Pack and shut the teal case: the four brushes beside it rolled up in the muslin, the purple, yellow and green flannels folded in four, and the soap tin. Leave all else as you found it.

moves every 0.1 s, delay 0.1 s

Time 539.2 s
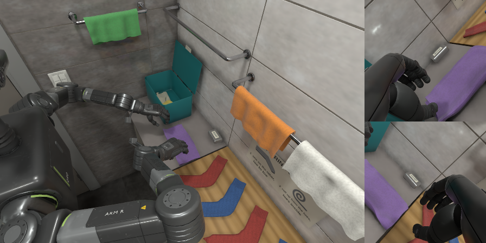C547 R492686378523594525565466568037t515521624i521573625m504573626r487574622l472576609e498613286 L474697433533594503406533501037t515479624i521427625m504427625r487427622l472425609e359661454

R503479481502494498500l500502500 L511495496498516509500l500498500
R502479483503495498500e497486473 L511498495500516508500
R502481486503495498500e497489475 L511501494502517506500
R500482489503495498500e498498474 L511504494502518505500
R500482490503496498500e498505474 L512505494502518504500e523498500
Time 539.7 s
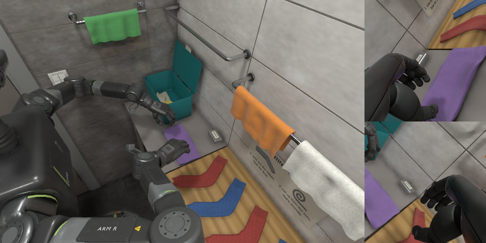C547 R493676371524592531556461573041t514519624i521575626m504575626r487575622l472577609e497608272 L479698431520598496406521528040t514480624i521426625m504425625r487425622l472423609e371656456

R500483491503496498500e498505475 L512506493502518504500
R501482491503496498500e497502475 L512506493503517503500
R501483491503496498500e496502477 L511507493503517503500
R500483490503496498500 L511506494503517504500
R499483491504496498500 L512506494503518504500
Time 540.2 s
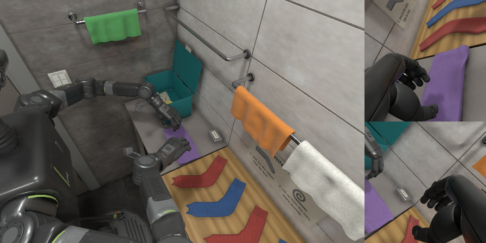C547 R494668367525589537550455574041t514519624i521575626m504575626r487575622l472577609e495610260 L485701428512599495418513556040t514480624i521426625m504425625r487425622l472423609e384658454

R500482491504496498500e494504478 L512507494503518504500
R500483491503496498500e494507477 L512507494503518504500
R501483491503495498500e493506477 L511506494503517504500
R500483491503495498500e493507477 L511507494503517504500
R500483491503496498500e493508478 L511508494503517503500
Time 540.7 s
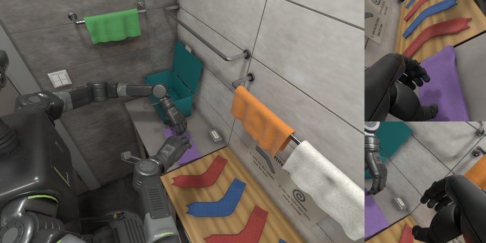C547 R494659363525586544542449575041t514519624i521575626m504575626r487576622l472577609e492612248 L491705425504600497439505579040t514481624i521426625m504425625r487425622l472423609e400658448

R498485492503496499500e493508481 L510514493502515503500
R498486493504496498500e493509482 L509519493502511502500
R498488494504497498500e494508485 L507521495502508501500
R498491495503498498500e495506490 L505523496502506500500
R498494497502499499500e497506494 L503521498
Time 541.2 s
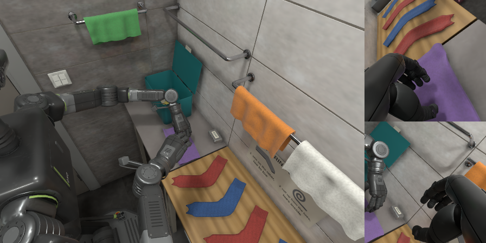C547 R494653360525583551536444574041t514519624i521575626m504575626r487576622l472577609e488616240 L495715422500600500455500589040t514481624i521426625m504425625r487425622l472423609e411660441

Re499505498 L500519499
L499513500500500500500
L499510500
R499499500
L499501500
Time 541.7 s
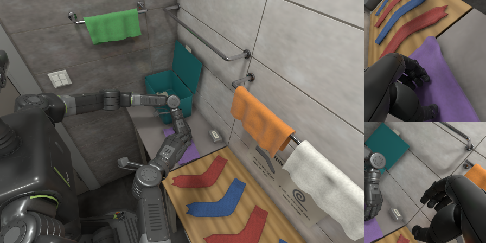C547 R494652360525582551536443574041t514519624i521575626m504575626r487576622l472577609e488617240 L496722422500600500456500590040t514481624i521426625m504425625r487425622l472423609e413662438

hold
hold
L499499500
hold
R498499501 L499499501
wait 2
L499499500
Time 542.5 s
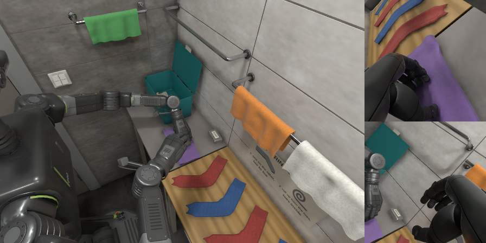C547 R493652360525582551536443574041t514519624i521575626m504575626r487576622l472577609e488617240 L496722423500600500456500590040t514480624i521426625m504425625r487425622l472423609e413662438

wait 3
L499501500
L499502500
L499502500
L499501500t501501500
L499501500
L499501500i500499500
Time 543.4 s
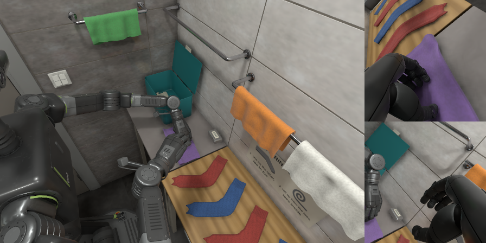C547 R493652360525582551536443574041t514519624i521575626m504575626r487576622l472577609e488617240 L496723423500600500456500590041t515481624i521426625m504425625r487425622l472423609e413663438

L499501500
Lm501500500
L498501500
Li500499501
Lt501501500
hold
Lt500499500i500502500m500502500r500502500l500502500
Lt500496500i500503500m500501500r500506500l500506500
L499502500t501488498i500507498m500503499
Lt502481496i500511498m500505499r500504500l500505500
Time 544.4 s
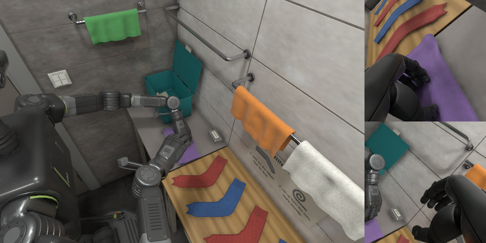C547 R493652360525582551536443574041t514519624i521575626m504575626r487576622l472577609e488617240 L496723422500600500456500590038t515479624i521427626m505426625r487429622l472427609e413663438

Lt501482496i500510498r500503500
Lt501487497i499508499m500505500r500503500l500503500
Lt500492498i499507499m500505500r500504500l500504500
L498501500m500505500r500504500l500504500
Lt500495499i500506499r500504500l500504500
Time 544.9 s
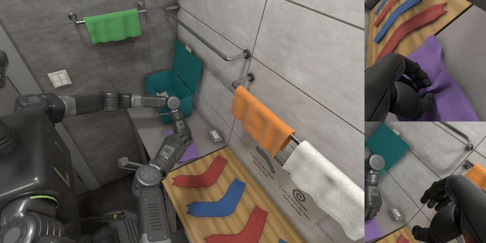C547 R493652360525582551536443574041t514519624i521575626m504575626r487576622l472577609e488617240 L496724422500600500456500590013t516462621i520437624m505432624r487434622l472432609e413663438

L498502501t500499500i500504499r500504500l500504500
Lt500498500i500505499
Lt500495499i500506499m500504500
Lt501492497i500507498m500504499r500502500l500501500
Lt501489497i500509498m500505499l500501500
Lr500502500l500502500
hold
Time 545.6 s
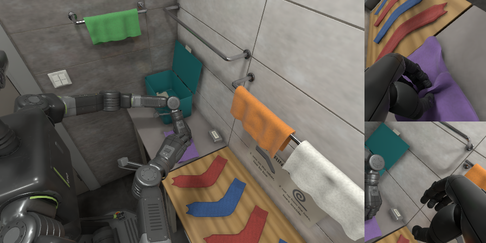C547 R493652360525582551536443574041t514519624i521575626m504575626r487576622l472577609e488617240 L496724422501600500456500590010t516462622i521439625m504436624r487440622l473438609e413663438

Lt501488496i500510497m500505499r500502500l500502500
Lr500502500
Lm500505499
Lr500502500l500501500
hold
L498501501i499510497
Lt500488495m500504499
L498502501
Ll500501500
Lt501488496
hold
Lm500505499
Lt501487495r500501500
Li500511496
Li500511497
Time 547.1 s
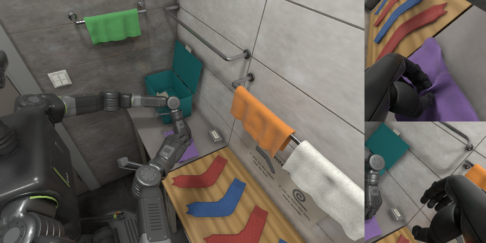C547 R493652360525582551536443574041t514519624i521575626m504575626r487576622l472577609e488617240 L496724422501600500456500590007t517461622i521440625m504438624r487443622l473441609e413663438

hold
L498500500
L498497500m500505499r500501499l500501500
L498492501t501486495
L498487501i499511496r500501500
L498483500m500505499r500501500l500501500
L499481499
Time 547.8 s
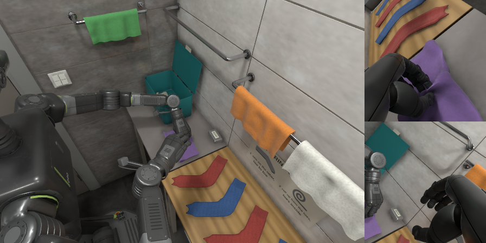C547 R493652360525582551536443574041t514519624i521575626m504575626r487576622l472577609e488617240 L496720423500600500456500590006t517461623i521441625m504440624r487444622l473442609e412662439

L499480499t501485495
L499480500
L499477500500499501500r500501500l500501500
L499473500i500512496m501505498
L499471499500500500500t501485494
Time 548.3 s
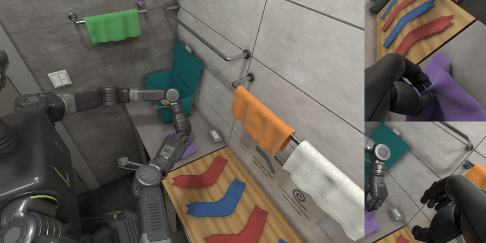C547 R493652360525582551536443574041t514519624i521575626m504575626r487576622l472577609e488617240 L496709423500600500455499590005t517461623i521440626m504441624r487445621l473444609e412658442

L499469500r500501500
L499468500m500504499e500485506
L499469500e501484506
L499470500
L498470500500499500500t500484494l500501500
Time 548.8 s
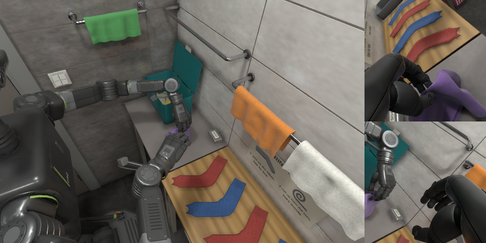C547 R493652360525582551536443574041t514519624i521575626m504575626r487576622l472577609e488617240 L496694423500600500456500590005t517461623i522441626m504441624r487446621l473444609e412651445

L498472500500495500500
L497476501500490500500
L496480502500485500500i499513496
L495481503500483500500m500505499r500501500
L495482503500483500500
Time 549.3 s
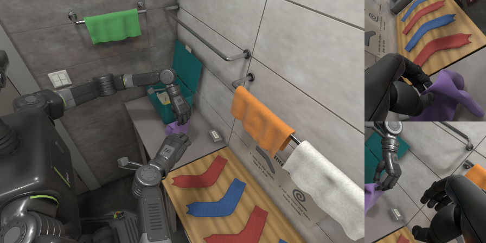C547 R493652360525582551536443574041t514519624i521575626m504575626r487576622l472577609e488617240 L494682423500600501440499580005t516461623i522441626m504442625r487447621l473445609e407647449

L495482503500483500500t501483493l500501500
L495482503500483500500i498513495m500505498r500501500
L495482503500483499500
L493484504500483499500
L490487505500483500500
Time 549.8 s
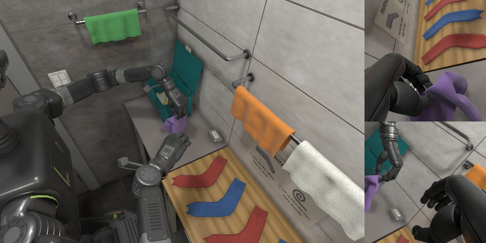C547 R493652360525582551536443574041t514519624i521575626m504575626r487576622l472577609e488617240 L492674425500600501419500559004t514461623i521441626m504443624r487448621l473446609e400645453

L487491506500483500500e481493509
L484493507500483500500
L483495508500483500500
L483496508500483500500
L483496508500483500500
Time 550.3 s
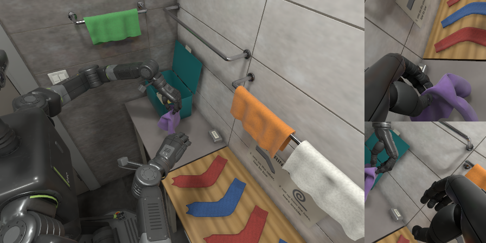C547 R493652360525582551536443574041t514519624i521575626m504575626r487576622l472577609e488617240 L485671429500600501405500532004t512461623i521442626m504443624r487448621l473446609e390642457

L483495507500483500500
L482495507500483500500
L482495508500483500500
L482496510500482500500
L481496511500483500500
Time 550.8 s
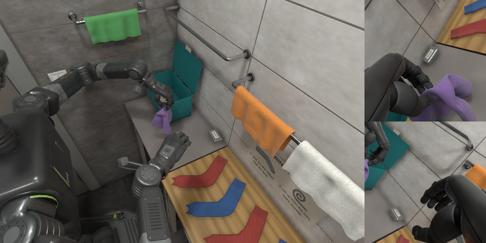C547 R493652360525582551536443574041t514519624i521575626m504575626r487576622l472577609e488617240 L477669434500600500400500502004t511461623i521442626m504443625r487448621l473446609e381640460

L479497513500483500500t506483494
L478498516500483500500
L477499518500483501500
L477499519500483501500l499501500
L478499519500483500500
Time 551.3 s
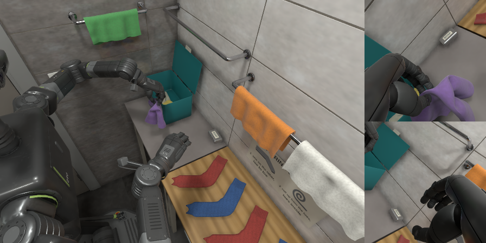C547 R493652360525582551536443574041t514519624i521575626m504575626r487576622l472577609e488617240 L466669442500600500404500473003t510461623i521443626m504442625r487448621l473446609e370638461

L479499519501483500500
L482500520501486500500
L487500520500492500500i499512496
L492501522500496500500
L494502523500497501500r500501500
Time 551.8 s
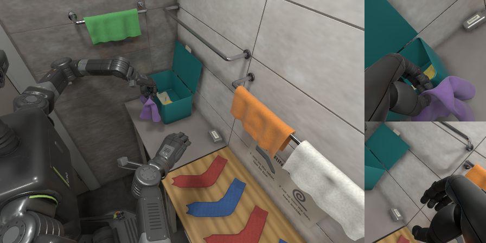C547 R493652360525582551536443574041t514519624i521575626m504575626r487576622l472577609e488617240 L458669453500600500411500454003t509461623i521443626m504442625r487448621l472447609e361636461

L496503522500497500500t508482493m500506498
L498503522
L503504519500499500500e501498500
L508505516500500501500i499512496e507499501
L512506514500501502500
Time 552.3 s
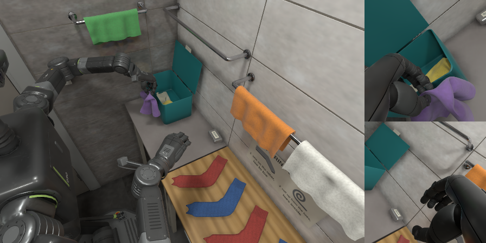C547 R493652360525582551536443574041t514519624i521575626m504575626r487576622l472577609e488617240 L459672464499600500412499452003t509461623i521444626m504442625r487449621l472447609e360635461

L514508513499502502500
L514508513499502502500t508481493i499512495r500501500l500501500
L514508513499502502500
L514508512
L513508512500501501500
